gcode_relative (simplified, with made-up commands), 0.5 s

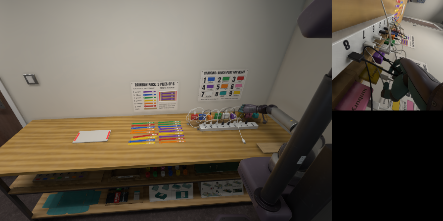R 777 -133 123, 90 7 -44, -8 100 0, 15, tips 17 26 107, 17 69 108, 6 43 73, -10 40 65, -22 39 58. Base. Camera -380 531 823, 85 0 -52, 0 -100 0

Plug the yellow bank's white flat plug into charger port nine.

G91 G1 X-44.2 Y0.6 Z38.5 A-0.4 B7.5 C-0.1 S15.0
M100 (little) 0.1 0.0 1.1
